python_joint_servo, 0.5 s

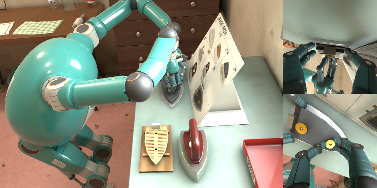R joints 132 54 -77 101 -74 93 -47, 490 -59 43, 1 0 -100, 55 -84 0, 16, tips 0 -18 145, 12 16 147, -12 15 146. L joints 127 77 -97 108 -29 43 28, 492 46 23, -9 -79 -61, 99 -4 -9, 77, tips 0 48 145, 12 -47 147, -12 -46 146. Torso joints 320. Base. Camera 491 -1167 830, -9 80 -59, 99 4 -9
right.servo_j([2.298, 0.948, -1.340, 1.758, -1.285, 1.625, -0.819])
right.gripper.move(0.016)
right.move_thumb(0.000, -0.018, 0.145)
right.move_index(0.012, 0.016, 0.147)
right.move_middle(-0.012, 0.015, 0.146)
left.servo_j([2.217, 1.343, -1.693, 1.879, -0.505, 0.752, 0.482])
left.gripper.move(0.077)
left.move_thumb(0.000, 0.048, 0.145)
left.move_index(0.012, -0.047, 0.147)
left.move_middle(-0.012, -0.046, 0.146)
torso.move(0.320)
base.move(0.000, 0.000, 0.000)

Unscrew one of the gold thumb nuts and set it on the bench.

right.servo_j([2.226, 0.934, -1.242, 1.753, -1.323, 1.692, -1.931])
right.gripper.move(0.001)
right.move_thumb(0.000, -0.004, 0.140)
right.move_index(0.012, 0.004, 0.143)
right.move_middle(-0.012, 0.006, 0.143)
left.servo_j([2.209, 1.339, -1.699, 1.879, -0.512, 0.749, 0.475])
left.gripper.move(0.062)
left.move_thumb(0.000, 0.022, 0.142)
left.move_index(0.012, -0.006, 0.138)
